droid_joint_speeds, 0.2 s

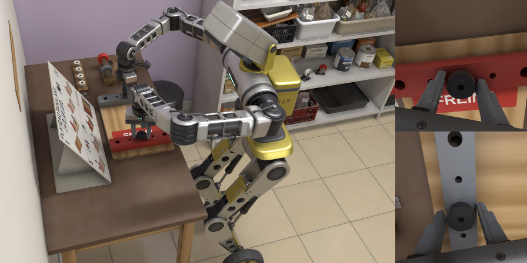R joints 84 55 -89 98 -94 87 -150, 458 -273 884, 0 0 -100, -23 97 0, 45. L joints 96 9 -105 86 -83 77 150, 438 -14 884, 0 0 -100, 97 -26 0, 44. Torso joints 377. Base. Camera 628 1261 2169, -22 -68 -70, -97 23 8

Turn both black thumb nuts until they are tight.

[0.00, 0.01, 0.00, 0.01, 0.00, 0.00, -0.04, 0.59, 0.00, 0.00, 0.00, 0.00, 0.00, 0.00, 0.02, 0.60, 0.000, 0.000, 0.000, 0.00]
